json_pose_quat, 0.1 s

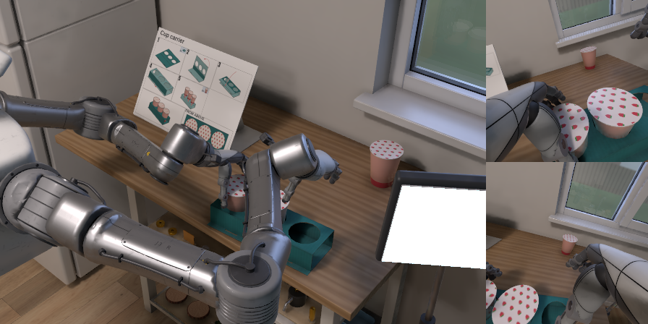R 634 -363 209, 9 33 -94, 99 -11 5, 104, tips 8 -12 132, 25 110 136, 7 115 134, -11 116 130. L 602 -181 103, 11 -33 -94, -98 -18 -5, 104, tips 8 13 132, 25 -121 130, 7 -115 134, -12 -115 130. Base. Camera -255 -1077 1108, 56 58 -59, 72 -70 0
{"right": {"position": [0.634, -0.363, 0.209], "rotation": [0.096, -0.731, -0.660, -0.146], "gripper": 0.104, "thumb": [0.008, -0.012, 0.132], "index": [0.025, 0.110, 0.136], "middle": [0.007, 0.115, 0.134], "ring": [-0.011, 0.116, 0.130]}, "left": {"position": [0.602, -0.181, 0.103], "rotation": [0.093, 0.754, -0.633, 0.149], "gripper": 0.104, "thumb": [0.008, 0.013, 0.132], "index": [0.025, -0.121, 0.130], "middle": [0.007, -0.115, 0.134], "ring": [-0.012, -0.115, 0.130]}, "base": [0.000, 0.000, 0.000]}

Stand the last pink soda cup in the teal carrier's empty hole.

{"right": {"thumb": [0.009, -0.012, 0.132], "index": [0.025, 0.115, 0.133], "middle": [0.007, 0.116, 0.134], "ring": [-0.011, 0.115, 0.130]}, "left": {"position": [0.602, -0.181, 0.111], "index": [0.025, -0.119, 0.131], "ring": [-0.011, -0.115, 0.130]}}
